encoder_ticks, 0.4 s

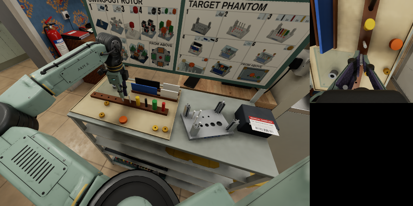R joints -46 101 78 103 -104 -99 62, 708 -53 931, 0 0 -100, -86 51 0, 7. Torso joints 618. Base. Head -23 47. Camera 229 -31 1347, 63 -27 -73, -39 -92 0
1520,3202,2938,3217,868,924,2753,7,618,0,0,2048,1787,2583

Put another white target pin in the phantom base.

1522,3215,2917,3204,851,904,2755,0,618,0,0,2048,1787,2583
